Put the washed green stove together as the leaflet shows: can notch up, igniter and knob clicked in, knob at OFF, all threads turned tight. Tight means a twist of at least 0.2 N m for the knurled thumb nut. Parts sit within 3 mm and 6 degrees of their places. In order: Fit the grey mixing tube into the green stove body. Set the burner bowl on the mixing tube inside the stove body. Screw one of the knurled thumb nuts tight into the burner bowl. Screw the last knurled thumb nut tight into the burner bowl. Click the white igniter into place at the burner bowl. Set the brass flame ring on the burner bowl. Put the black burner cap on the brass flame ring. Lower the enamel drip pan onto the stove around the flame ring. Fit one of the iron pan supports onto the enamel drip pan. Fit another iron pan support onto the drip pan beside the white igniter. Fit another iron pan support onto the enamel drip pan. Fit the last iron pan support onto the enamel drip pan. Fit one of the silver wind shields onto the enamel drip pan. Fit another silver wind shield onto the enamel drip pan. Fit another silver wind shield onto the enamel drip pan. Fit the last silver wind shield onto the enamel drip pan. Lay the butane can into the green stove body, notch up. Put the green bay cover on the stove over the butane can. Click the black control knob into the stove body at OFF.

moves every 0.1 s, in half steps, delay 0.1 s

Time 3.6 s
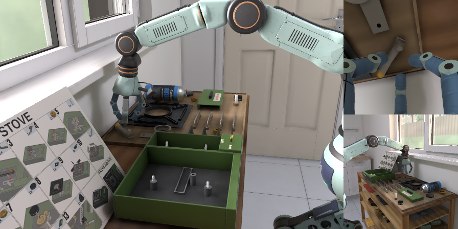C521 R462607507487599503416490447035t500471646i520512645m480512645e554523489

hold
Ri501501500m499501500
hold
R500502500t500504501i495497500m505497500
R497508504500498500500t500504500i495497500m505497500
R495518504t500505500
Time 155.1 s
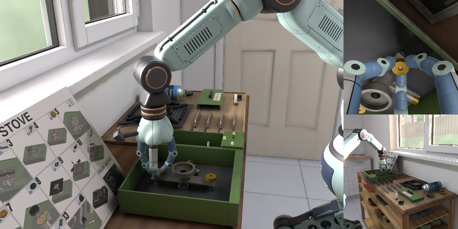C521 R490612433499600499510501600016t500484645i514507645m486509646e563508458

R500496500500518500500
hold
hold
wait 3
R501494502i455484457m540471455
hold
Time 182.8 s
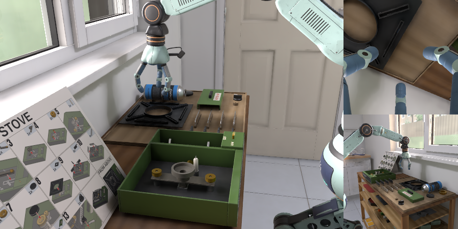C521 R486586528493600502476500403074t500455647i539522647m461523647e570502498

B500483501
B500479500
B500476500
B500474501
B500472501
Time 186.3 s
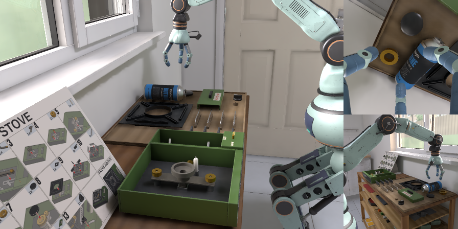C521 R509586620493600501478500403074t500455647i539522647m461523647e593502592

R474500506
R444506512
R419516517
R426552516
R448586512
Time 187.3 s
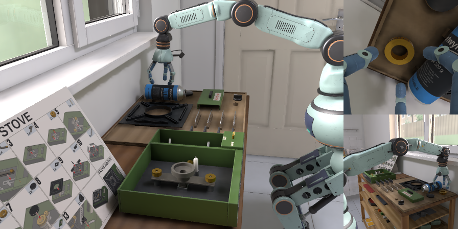C521 R490609624493600502477500403074t500455647i539522647m461523647e576532597

hold
R502500499
hold
hold
R501508502
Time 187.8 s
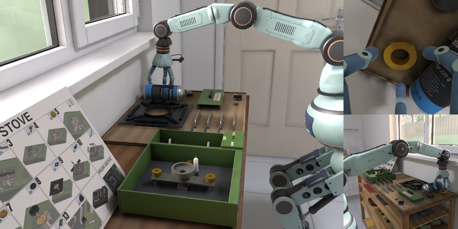C521 R489612624493600502477500403074t500455647i539522647m461523647e576534597

R501518502
R499524503
R498526501
R498522501
R500514500
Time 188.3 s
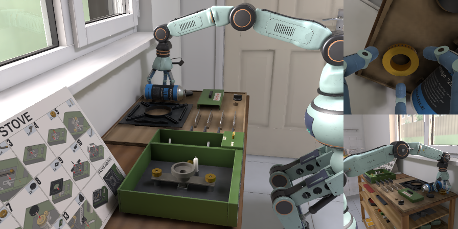C521 R489617625493600502477500403074t500455647i539522647m461523647e575536597

R500508500
R500506500
hold
R500502500500498500500
hold
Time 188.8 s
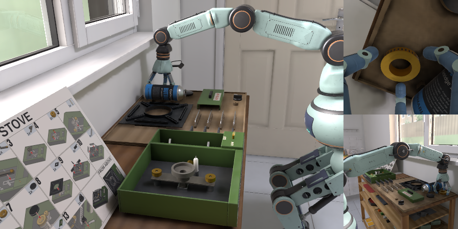C521 R489619625493600502477500403074t500455647i539522647m461523647e575537597

hold
Rt500505500i496497500m504498500
hold
Rt500505500i496497500m504498500
Rt500505500i495497500m505497500
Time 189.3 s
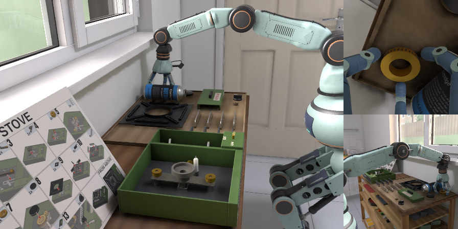C521 R489619625493600502477500403066t500459647i536520647m464521647e575537597

Rt500505500i495498500
Rt500505500i495498500m505497500
Rt500505500i495497500m505497500
Rt500500499i495497500m505497500
Rt500503499i496498499m504498499
Rt500510497i489493496m511493496
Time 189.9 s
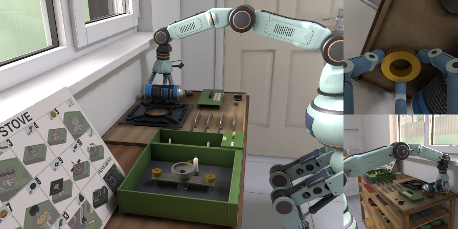C521 R489619625493600502477500403055t500464647i530518647m469518647e575537597

Rt500517495i481489492m519490492
Rt500519494i479488491m521488491
Rt500518494
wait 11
R500490500
R500480500
R500466500m519487492
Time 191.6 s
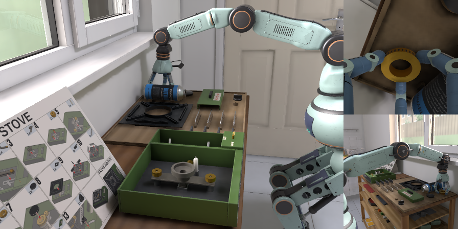C521 R489619625493600502477500403051t500466646i529517646m471517646e575537597

R500452500
R504442498
R508434494
R507416479
R508404456
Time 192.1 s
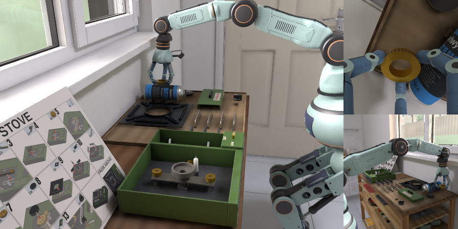C521 R490604624492600502477500403051t500466646i529517646m471517646e578528596

R514414429
R523436406
R526456394
R527472387
R530484383
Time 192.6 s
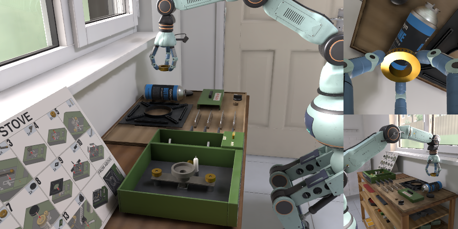C521 R494586604492600502477500403051t500466646i529517646m470517646e584512586

R530492383
R528496384
R529500381
R529500381
R528498384i481487492
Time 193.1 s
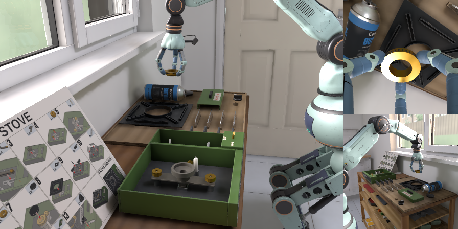C521 R503584567492600502477500403051t500466646i529517646m470517646e593499570

R528498384
R528498384
R529500381
R529500381
R529500381
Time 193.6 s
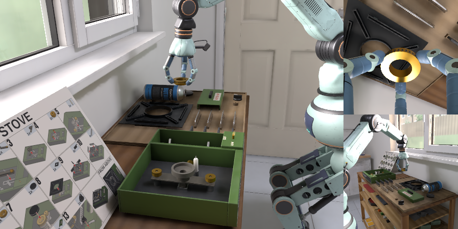C521 R510584538492600502477500403051t500466646i529517646m471517646e596497560

R529500381
R530500383
R526500389
R522498405
R518500427
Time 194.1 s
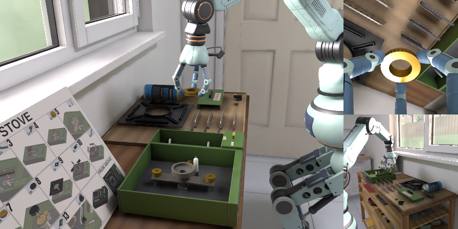C521 R518584506493600502478500403051t500466646i529517646m471517646e597499546

R510498462
R504498489
R500498500
hold
hold
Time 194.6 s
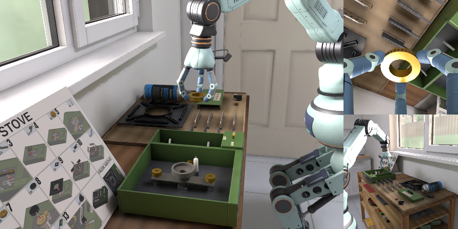C521 R521584496493600501478500403051t500466646i529517646m471517646e597501541

B500502500
B500506500
B500511500
Rm519486492 B500515500
B499519500
